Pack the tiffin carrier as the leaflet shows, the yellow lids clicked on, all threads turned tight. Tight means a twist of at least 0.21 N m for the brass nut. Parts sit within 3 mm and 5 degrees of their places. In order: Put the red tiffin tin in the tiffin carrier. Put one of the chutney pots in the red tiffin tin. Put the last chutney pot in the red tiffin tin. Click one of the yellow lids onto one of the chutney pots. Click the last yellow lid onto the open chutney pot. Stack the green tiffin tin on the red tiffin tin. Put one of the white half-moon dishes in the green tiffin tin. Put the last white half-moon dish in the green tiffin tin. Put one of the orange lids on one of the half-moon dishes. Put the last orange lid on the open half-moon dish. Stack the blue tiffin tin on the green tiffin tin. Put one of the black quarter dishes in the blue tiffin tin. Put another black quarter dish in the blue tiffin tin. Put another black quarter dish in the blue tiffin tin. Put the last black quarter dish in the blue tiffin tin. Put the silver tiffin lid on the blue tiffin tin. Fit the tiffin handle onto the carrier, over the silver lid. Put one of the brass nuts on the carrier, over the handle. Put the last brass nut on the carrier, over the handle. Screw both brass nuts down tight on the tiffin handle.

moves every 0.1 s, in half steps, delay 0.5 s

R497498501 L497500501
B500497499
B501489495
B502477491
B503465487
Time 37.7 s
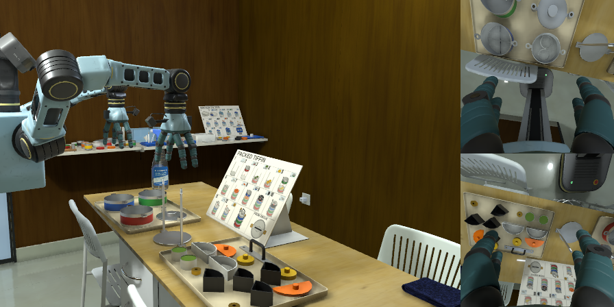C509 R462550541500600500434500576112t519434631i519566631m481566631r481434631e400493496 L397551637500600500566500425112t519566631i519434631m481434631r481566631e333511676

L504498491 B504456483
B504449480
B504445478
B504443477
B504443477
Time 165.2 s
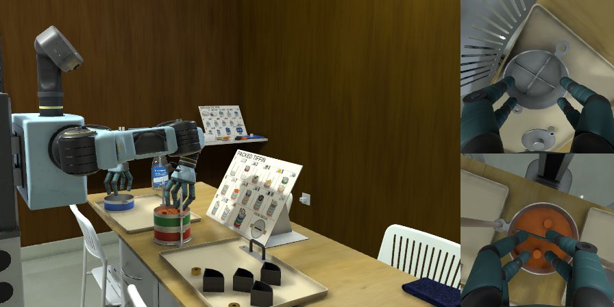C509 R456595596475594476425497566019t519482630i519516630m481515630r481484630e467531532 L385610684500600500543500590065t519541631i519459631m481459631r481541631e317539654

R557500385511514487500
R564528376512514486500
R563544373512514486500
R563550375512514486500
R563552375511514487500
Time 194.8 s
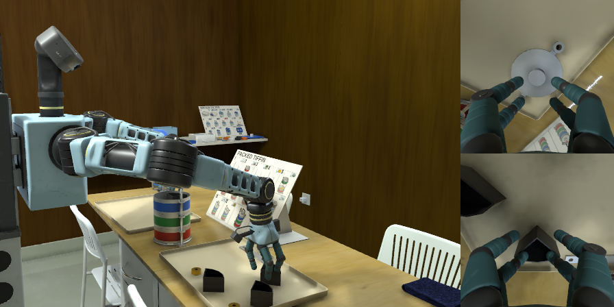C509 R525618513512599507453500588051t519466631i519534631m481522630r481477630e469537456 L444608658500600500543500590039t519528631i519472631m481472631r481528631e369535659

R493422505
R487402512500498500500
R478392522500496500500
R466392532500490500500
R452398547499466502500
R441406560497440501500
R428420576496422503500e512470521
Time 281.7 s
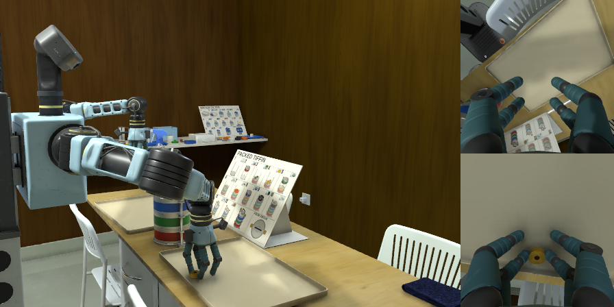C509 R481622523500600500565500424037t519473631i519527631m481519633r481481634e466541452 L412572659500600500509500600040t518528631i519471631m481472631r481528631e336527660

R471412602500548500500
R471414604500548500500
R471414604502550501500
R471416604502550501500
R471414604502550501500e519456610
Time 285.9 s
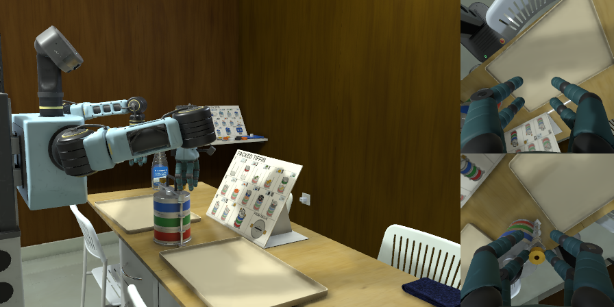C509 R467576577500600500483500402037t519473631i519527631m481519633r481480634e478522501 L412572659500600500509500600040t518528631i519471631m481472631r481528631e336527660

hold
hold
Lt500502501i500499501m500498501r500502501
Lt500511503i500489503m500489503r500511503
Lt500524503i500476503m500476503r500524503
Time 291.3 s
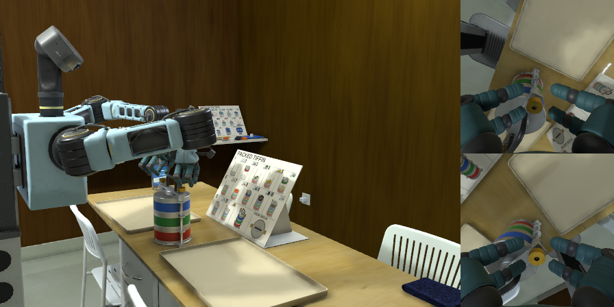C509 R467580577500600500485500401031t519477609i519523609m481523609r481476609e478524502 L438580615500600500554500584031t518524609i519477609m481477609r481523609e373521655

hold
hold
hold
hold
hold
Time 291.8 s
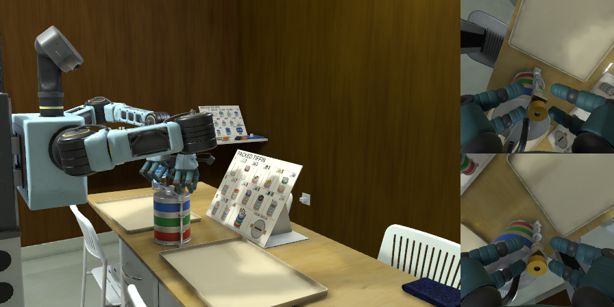C509 R467584578500600500486500401031t519477609i519523609m481523609r481476609e479526502 L439584614500600500554500584031t518524609i519477609m481477609r481523609e375523655

hold
R498498499
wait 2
R497500501500496500500t500505500i500495500m500495500r500505500 L499500502500512500500t500495500i500505500m500505500r500495500
R499500502500494500500 L501500503500522500500
R499500502500494500500t500505500m500495500r500505500 L503500504500522500500t500495500i500505500r500495500
Rt500499500i500500501m500499499r500501499 Lt500500499i500501500m500501500r500499500
Rt500504497i500493496m500491494r500508495 L500500500t500496497i500507495m500508495r500492495
Rt500510492i500484488m500481486r500517487 L498500499500502500500t500490492i500516488m500517487r500483487
R498498499500502500500t500516486i500477478m500475476r500524477 L498500499500502500500t500484487i500522479m500524477r500476477
R497498496500512500500t500513488i500482483m500475475r500524476 L500498500500510500500i500517484m500524477r500476477
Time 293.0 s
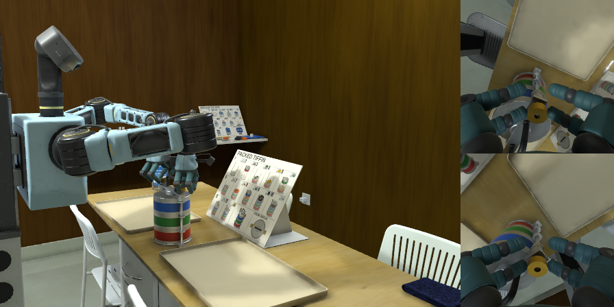C509 R467584578500600500488500401023t519481609i519520609m481521610r481480609e478526503 L439584615500600500560500580023t518520609i519481609m481480609r481520609e374523655

R496498491502552501500t500494504i500511509m500497501r500501501 L503498504500536500500t500505503i500489509m500502501r500499501
R493496483502598501500r500501502 L506498505500566500500m500502502r500499502
R487498480502632501500t500493504m500496501r500502502e499484484 L510498507500590500500t500507504m500503502
R485500481500646500500 L513500506500600500500m500505500r500496500
R481500484500652500500m500495498r500504499 L515502505500604500500t500501501
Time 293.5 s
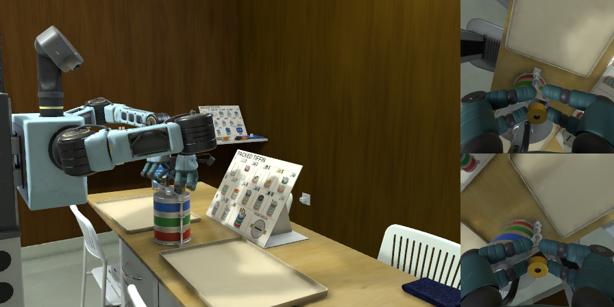C509 R467585578500600500488500401000t519491605i519503599m481519608r481483608e478526503 L439585615500600500563500577000t518509605i519498599m481482608r481517608e375523655

R479500487499654502500m500494498r500505498 L516502504500604500500m500505499r500495499
R477500493499654502500 L515502501500604500500m500506498r500494498
R477502497499646502500m500494497r500506497 L514502498500598500500e514502494
R482500500500604500500m500493496 L510504498501570498500m500507497r500494497
R489500499500558500500r500507497 L505502498501538498500m500507496r500493496
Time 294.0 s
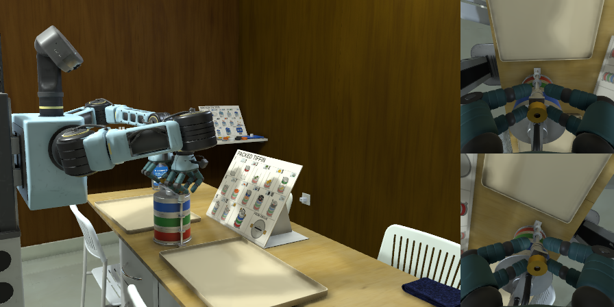C509 R464584575500600501417501444016t519484609i519516609m481519611r481481611e478523500 L441584616500600500596500529015t518516609i519485609m481481611r481519611e376525655

Rm500493496 Lm500508496
Rr500508496 Lm500508496r500492496
Rm500492495 Lm500508495
Rr500509495 Lm500509495r500492495
R499500497500496500500t500493500i500507500m500499495r500501496 L498502499502496501500t500507500i500492500m500501496r500499496
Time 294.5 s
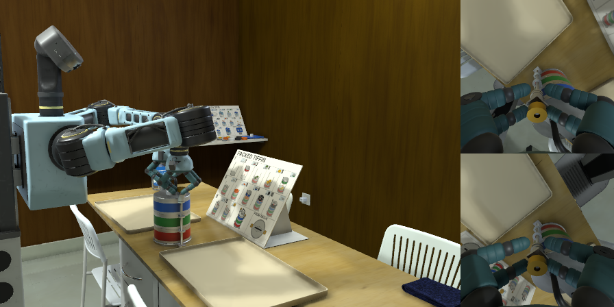C509 R461584574501600500404500529017t519484609i519516609m481518611r481481611e478521500 L444584616500600499596500471016t518516609i519484609m481481611r481519611e378525654

R500500496500490500500m500500495r500500496 L498502499502492501500m500500495r500500495
R504500496500464500500m500501495r500500496 L493500501500466500500i500494500r500501496
R511498496500424500500m500501497r500499497e502502492 L487498500500424500500m500500497
R516498499500390500500m500501498 L479498498500388500500m500500498r500501499
R520498501500370500500m500501500r500499499 L476498495500368500500m500499499r500502500
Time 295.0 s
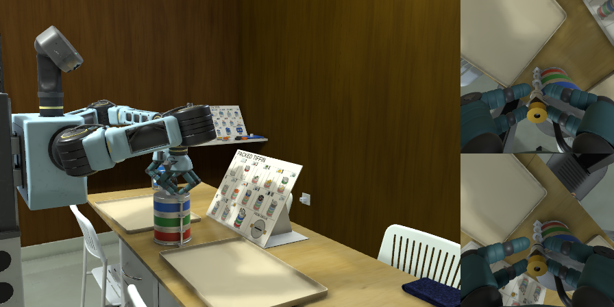C509 R460584574500600500405500531020t519482609i519518609m481519610r481481610e478521500 L444584616500600500595500469019t518518609i519483609m481481610r481519610e378525654

R520498505500362500500m500501501r500499500 L478500491500362500500m500499500r500502501
R518498509501360498500m500502502r500499501 L479500487500360500500m500499501e493488501
R513500513501358498500m500502502r500498502 L483500485500358500500m500498502r500501502e496486498
R512500517501360498500m500501502r500498502 L485498481500358500500m500498503r500501502e503484495
R508500515500382500500 L488498483500382500500
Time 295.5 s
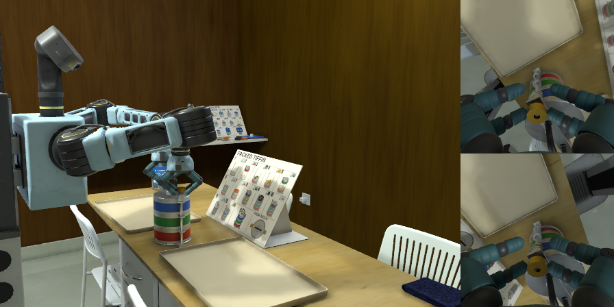C509 R463584574500600500405500468030t519477609i519523609m481521606r481479606e478522499 L441584616500600500595500531030t518523609i519477609m481479606r481522607e376525655

R504500509500426500500 L493498487500426500500
hold
hold
R498498499
hold
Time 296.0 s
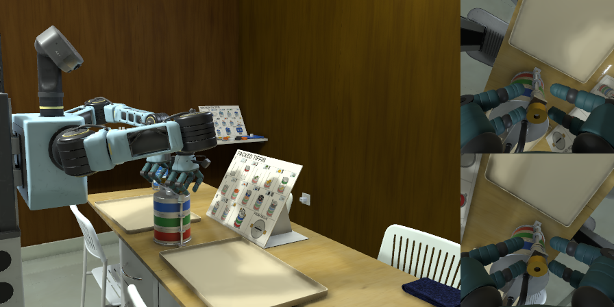C509 R466585577500600500470500405031t519477609i519523609m481523609r481477608e479525501 L438584613500600500530500595030t518523609i519477609m481477609r481523609e375522655

Rt500505500i500495500m500495500r500504500 L498500499500498500500t500495500i500505500m500505500r500495500
R499498497500506500500 L496500498500492500500
R499498497500510500500t500505500i500495500m500495500r500504500 L497500496500486500500t500495500i500505500m500505500r500495500
Rt500503500i500496500m500501500r500504500 L497498496500488500500t500499499i500502499m500503498r500497499
Rt500504497i500493496m500493496r500507496 L497498496500492500500t500493495i500511493m500512492r500488492
Rt500509493i500485489m500483488r500516489 L498500499t500488490i500518484m500520483r500480483
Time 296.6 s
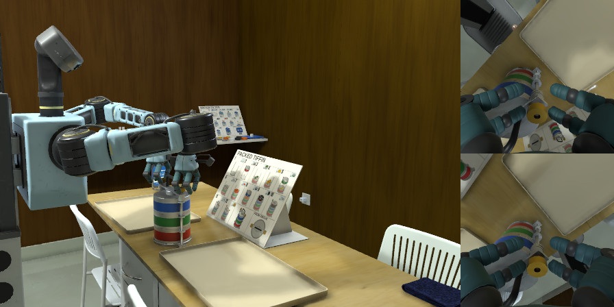C509 R467585577500600500478500402026t519479609i519521609m481521609r481478609e479526502 L438584613500600500521500598026t518521609i519479609m481479609r481521609e375522655

Rt500513489i500481482m500477480r500521481 Lt500487489i500519482m500522479r500478479
R497498496501502498500t500508493i500488489m500480483r500518485 L498498499500502500500t500493493i500509493m500520483r500481483
R497498496501508498500t500494504i500511509m500498501r500502501 L497496501500512500500t500507504i500488509m500502501r500499501
R496498494500526500500r500502502 L501496507500552500500m500502502r500498502
R496498491500548500500m500497501 L504498513500596500500i500488509m500503501
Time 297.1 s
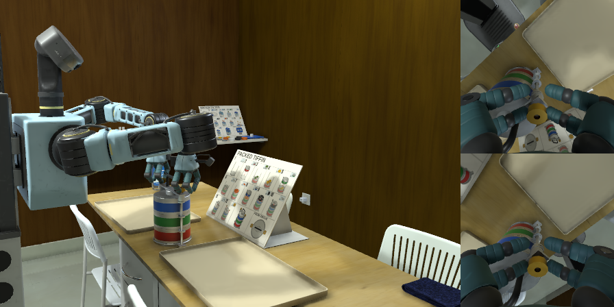C509 R467585577500600500474500403010t519486606i519512605m481519609r481482608e479526502 L438585613500600500515500599006t518513606i519490603m481482608r481518608e375522655

R494500490500562500500r500504500 L510500516500630500500
R492502489500568500500m500495499r500505499 L514502516500644500500m500505499r500496499e504514502
R492502489500570500500 L518502513500648500500r500495498e510510498
R490502488500572500500m500494498r500506498 L520502510500650500500m500506498r500494498e513508496
R489502490500572500500m500494497e497490496 L522500504500650500500e518510496
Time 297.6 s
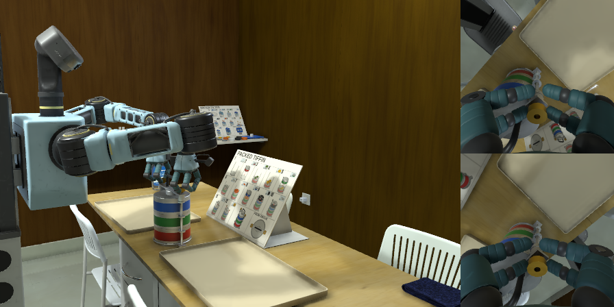C509 R466584576500600500458500409015t519484609i519515608m481519610r481481611e479525501 L438584614500600500546500589014t518516609i519485608m481481611r481519611e375522655

R488502492500568500500r500506497e499490497 L522500500500644500500m500506497r500493497e520510492
R492502494500548500500m500494497r500507497 L517500497501604498500
R496502496500526500500m500493496r500507496 Lm500507496r500493496
Rr500508496 Lr500492496
Lm500508495
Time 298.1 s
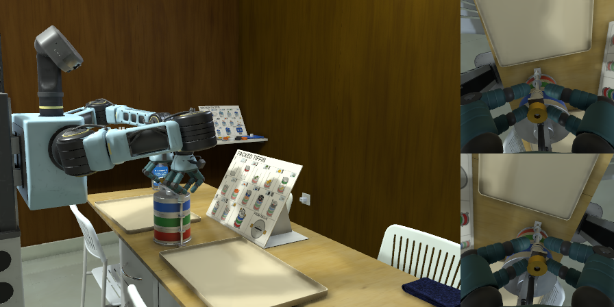C509 R465584575500600500419501441016t519484609i519516609m481518611r481481611e479524499 L443584617500600499600500503016t518516609i519484609m481482611r481519611e376525655

Rm500492495r500509495 Lr500492495
Lm500509495r500491495
R498500499500496500500t500493500i500507500m500499495r500502495 L498500499500496500500t500507500i500493500m500501495r500499495
R500500500500488500500m500500495r500500495 L496500500500486500500m500500495r500500495
R504500502500462500500i500506500m500501496 L491500500500460500500i500494500m500500495r500500495
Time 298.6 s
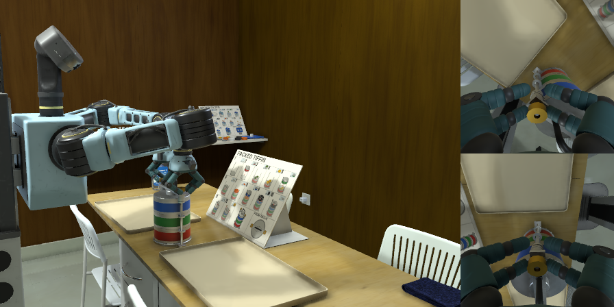C509 R464584574500600500411501455016t519484609i519516609m481518610r481481610e478523499 L444584617500600500595500469016t518516609i519484609m481482610r481518611e378526654

R508498506500422500500m500501497r500500497 L485498499500422500500m500500497r500501497
R510498512500386500500r500499499 L479498498500388500500m500499499
R512498517500366500500m500501500 L478498496500370500500m500499500r500501500
R508498515500384500500m500501501r500499500 L478500491500364500500m500499500r500501500e490488502
R504498509501426498500m500502502r500499501 L479500487500362500500m500499501r500501501e494484499
R500498504501466498500m500502502r500498502 L481498484500360500500m500498502r500502502
Rm500502502r500498502 L485498481499360502500
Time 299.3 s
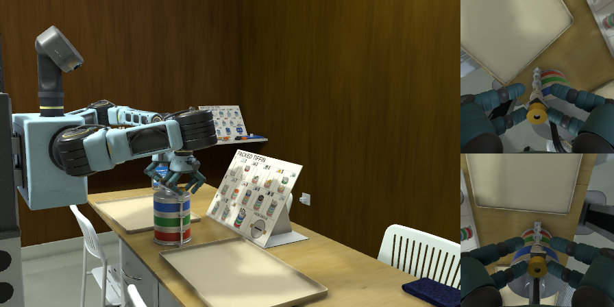C509 R465584575500600500433500426030t519477609i519523609m481521606r481479607e479525500 L443584617500600500600500505030t518523609i519477609m481479606r481521606e376525655

L488498483500384500500m500499502r500501502
Rr500499501 L493500487500428500500m500499501
R499500497500500500500 L496500494500466500500
hold
hold
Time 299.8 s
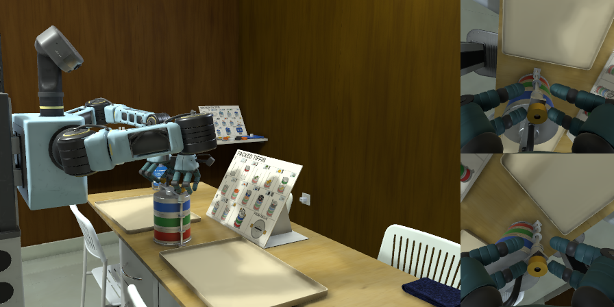C509 R467584577500600500478500402030t519477609i519523609m481523608r481478608e479526502 L439585615501600500559499581030t518523609i519477609m481478608r481522607e374523655

hold
R498500499500504500500t500505500i500495500m500495500r500505500 L498498499500506500500t500495500i500505500m500505500r500495500
R496500498500508500500 L497498501500510500500
R497500496500510500500t500505500i500495500m500495500r500505500 L499498502500512500500t500495500i500505500r500495500
R497498496500516500500t500500499i500499500m500499500r500501500 L499500502500516500500t501500500i500501500m500501500r500499500
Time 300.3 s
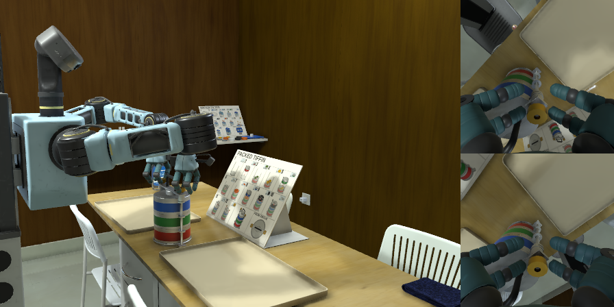C509 R467584577500600500479500402030t519477609i519523609m481523609r481477609e479526502 L438585613500600500521500598030t518523609i519477609m481477609r481523609e375522655

R496498491500550500500t500504496i500493495m500493495r500508495 L502500505500550500500t500496497i500507495m500508495r500492495
R491500487500590500500t500510492i500485488m500484488r500516488e499486488 L505500512500590500500t500490493i500515488m500517488r500484488
R487500482500622500500t500515489i500479481m500477480r500523480 L511500514500622500500t500486488i500521480m500523479r500477479
R482498482500636500500t500512490i500484486m500477479r500522479 L515498514500636500500t500490491i500515487m500521481r500479481e507508499
R480498486500640500500t500494504i500511509m500498502r500501502 L517498511500640500500t500506504i500490509m500502501r500498501e511504496
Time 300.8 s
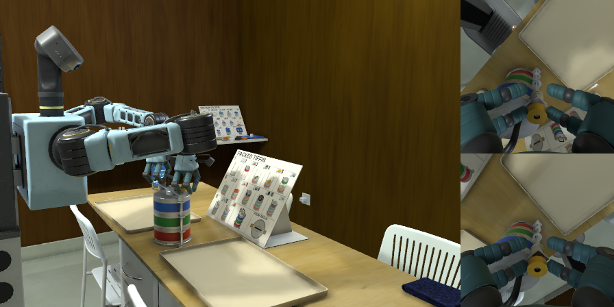C509 R466584577500600500474500404021t519482609i519518609m481520609r481480609e479526502 L438584613500600500527500596020t519518609i519482609m481480609r481519609e374522655

R479498489502640501500i500514510r500502502 L519498507500640500500i500486510
R477498493502642501500t500493504 L521498504501640498500m500503501r500498501
R477500497500634500500m500496500 L521500499501634498500m500504500r500496500
R483500498499596502500r500505498 L515500496501598498500m500505499
R489502499499554502500m500495499 Lr500495499
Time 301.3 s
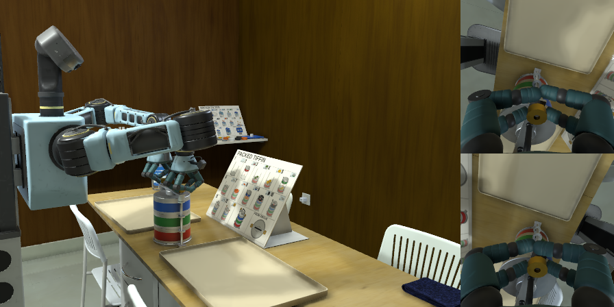C509 R464585574500600500413500451000t519491605i519504600m481518608r481482608e478523499 L440585616500600500587500549000t519510605i519497600m481482608r481518608e375524655

Rm500495498r500506497 L501502498500520500500m500506498r500495498
R498502499500506500500 Lr500494498
Rm500495497r500507497 Lm500507498r500494497
Rm500494497 Lm500507497r500493497
R499500497500494500500t500493500i500507500m500502497r500500497 L498500499500494500500t500507500i500493501m500499498r500501497
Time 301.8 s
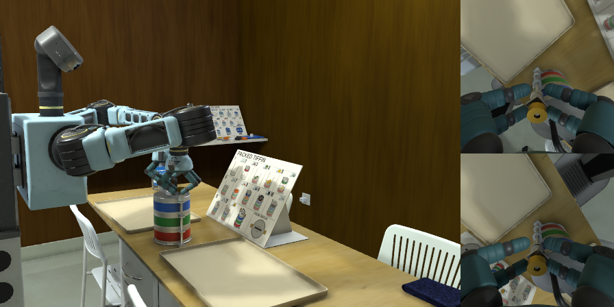C509 R460584574500600500404500529016t519484609i519516609m481518611r481481611e478521500 L444584617500600500596500471016t519516609i519484609m481481611r481519611e378526654

R502500496500488500500m500503497r500499496 L496500498502486501500i500493500m500498497r500502496
R506500496500460500500m500503497r500498496 L492500498502460501500i500494500m500497497r500502496
R511500496498422499500m500503498 L485500499500422500500r500502498
R516498499498388499500m500502500r500498500e503508499 L479498498501388498500m500498499r500502500
R519498503500370500500m500502501r500498502e502508501 L477500497500370500500m500498501r500502502
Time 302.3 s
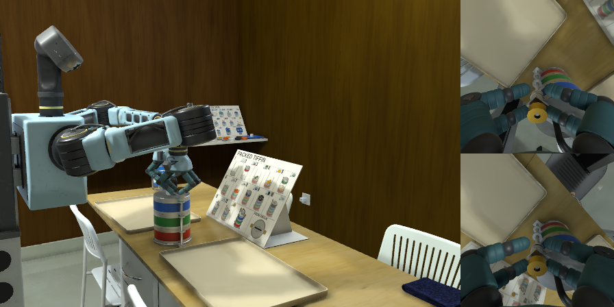C509 R460584574500600500405500531019t519482609i519518609m481519610r481481610e478521500 L444584617500600499595500469019t519518609i519483609m481481611r481519611e378526654

R519498507500362500500r500498502 L478500491500364500500e487486503
R517500511501360498500 L479500487500360500500e494486499
R515500514501360498500m500500501 L481498484500360500500e494484499
R512500517501360498500 L485498481500360500500
R508498515501384498500 L488498483500384500500
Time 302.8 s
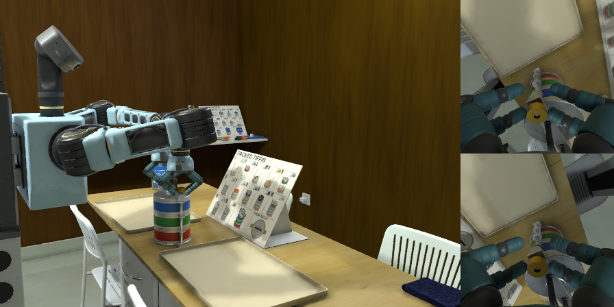C509 R463584574500600500403500477030t519477609i519523609m481523608r481478608e478523499 L442584617500600500597500523030t519523609i519477609m481478608r481522608e376525655

R504500509501426498500 L493500487499426502500
hold
hold
R498498499500498500500 L498500499500498500500
L498498499
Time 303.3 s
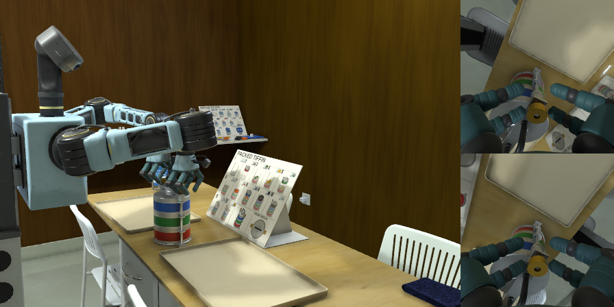C509 R466585577500600500465500407030t519477609i519523609m481523609r481477609e479525501 L438584614501600500535500594030t519523609i519477609m481477609r481523609e374522655

hold
Rt500505500i500495500m500495500r500505500 Lt500495500i500505500m500505500r500495500
R499498497500502500500 L498500499500504500500
Rt500505500i500495500m500495500r500505500 L498500499500508500500t500495500i500505500m500505500r500495500
R499498497500504500500t500501499i500498499m500497498r500502499 L500500500500510500500t500498499i500502499m500503499r500497499
R497500496500512500500t500507495i500489493m500488492r500512492 L499500502500516500500t500493495i500511493m500512492r500488492
R496500491500550500500t500512490i500482485m500480483r500520484 L504500506500550500500t500488489i500518484m500520483r500480483
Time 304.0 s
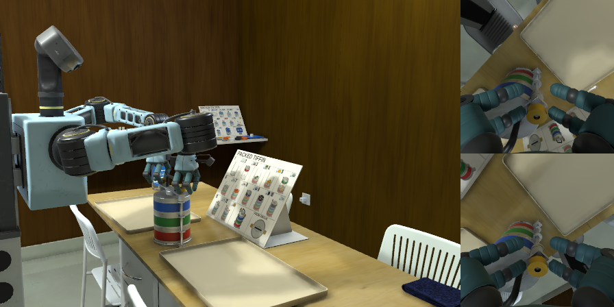C509 R467585578500600500479500402030t519477609i519523609m481523609r481477609e479526502 L438585613500600500521500598030t519523609i519477609m481477609r481523609e375522655

R492498485500592500500t500513489i500480482m500477479r500523479 L505498512500590500500t500488489i500519483m500522480r500478480
R487498482500624500500t500508493i500490493m500480483r500520483 L511498514500622500500t500504503i500493506m500502501r500499501
R482498482500638500500t500493504i500513509m500498501r500501501e499484488 L515496514501636498500r500499501e505508498
R479498485502642501500i500514510 L517498511501640498500t500506504m500503501r500498501e511506496
R477498488502644501500m500497501r500502501 L519500507500642500500i500494504e513506496
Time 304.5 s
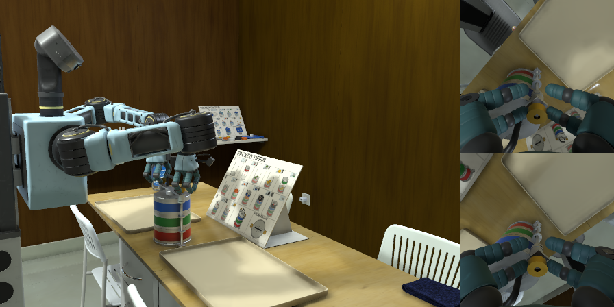C509 R466585577500600500470500405007t519487606i519510603m481518608r481482608e479526501 L438585614500600500532500595006t519513606i519490603m481482608r481518608e375523655

R477500493500644500500m500496500r500504500 L521500504500642500500m500505499r500496499e519510494
R477502497499636502500m500495499 L521500499500634500500m500505499r500495499e519510494
R482502500499598502500r500505499 L514500498501596498500m500506498
Rm500495498r500506498 L508502497501554498500r500494498
R496502498500520500500m500495498
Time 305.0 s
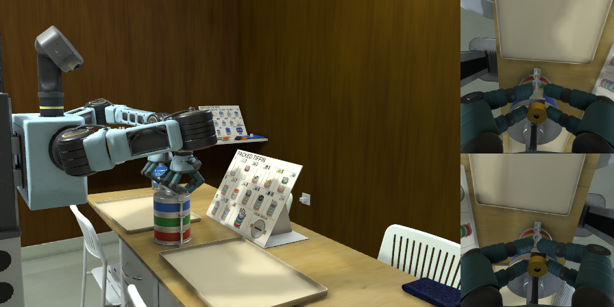C509 R463584574500600501405501468014t519485608i519514608m481519610r481481610e478523499 L441584616500600500595500531015t519516609i519485608m481481610r481519610e376524655

R498502499500506500500m500494497r500507497 Lm500507497r500493497
L498500499
Rr500508496 Lm500508496r500492496
Rm500493496
R499500497500494500500t500493500i500507500m500501496r500501496 L498502499500494500500t500507500i500493500m500500496r500500496
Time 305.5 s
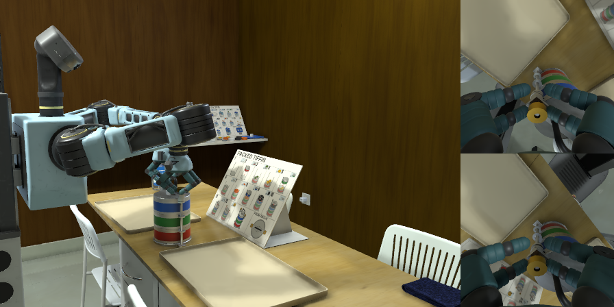C509 R460584574500600500405500531016t519484609i519516609m481518611r481481611e478521500 L444584617500600500595500469016t519516609i519484609m481481611r481519611e378526654

R501500498500488500500m500502496r500500496 L496502500500486500500m500499496
R504500497500462500500m500502497r500499496 L491500500500460500500i500494500m500499496r500501496
R511498496500422500500i500503500m500502498r500499498 L485498499500422500500m500499497r500501497
R516498499498388499500r500498499 L479498498500388500500r500502498
R520498501498368499500m500502501 L478498496500368500500m500498500e487486503
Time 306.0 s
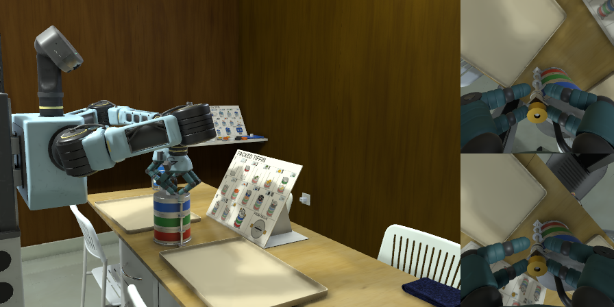C509 R460584574500600500405500531019t519482609i519517609m481519610r481481610e478521500 L444584617500600500595500469018t519518609i519483609m481481610r481519610e378526654

R519498507500362500500m500502502r500499500 L478500491500362500500r500501500
R517500511500360500500r500499501 L479498487500360500500m500498502r500501501
R515500514501360498500r500499502 L481500484500360500500r500501502
R513498518501360498500r500499502 L485498481499360502500m500499502r500501502
R509500513501384498500r500499501e499504515 L488500483499386502500r500501502
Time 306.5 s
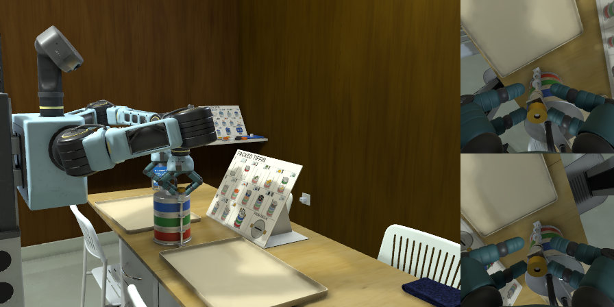C509 R463585574500600500403500477030t519477609i519523609m481522607r481478607e478523499 L442585616500600500597500524030t519523609i519477609m481479606r481522606e376525655

R504498509501426498500 L493500487500428500500
L496500494500466500500
hold
R498500499500498500500 L498498499
hold
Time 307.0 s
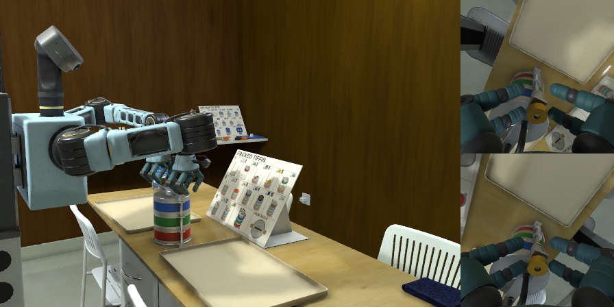C509 R466585577500600500471500404031t519477609i519523609m481523609r481477609e479526501 L438585613500600500529500596030t519523609i519477609m481477609r481523609e374523655

hold
R499498497500504500500t500505500i500495500m500495500r500505500 L498498499500506500500t500495500i500505500m500505500r500495500
R497498496500508500500 L498498499500510500500
R498498495500510500500t500505500i500495500r500505500 L498498499500510500500t500495500i500505500m500505500r500495500
R498500495500516500500t500499500i500499500m500499500r500501500 L499500502500516500500t500500499i500501500m500501500r500499500
